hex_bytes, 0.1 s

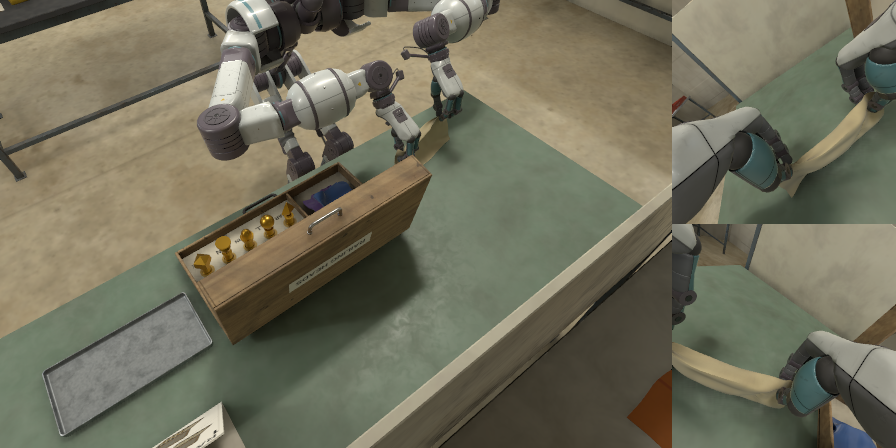R 169 963 1006, 0 100 0, 61 -1 -79, 0, tips 22 50 151, 30 68 154, 6 66 153. L 306 934 1155, -1 100 1, -60 -1 80, 0, tips 23 -50 152, 30 -68 154, 6 -64 152. Base. Camera 1056, -3 79 61, 100 4 0

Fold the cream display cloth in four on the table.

7FA7C78328188017C4FFF80080080080080080080080080080384B8447F18017C0FFF800800800800800800800800800800800800
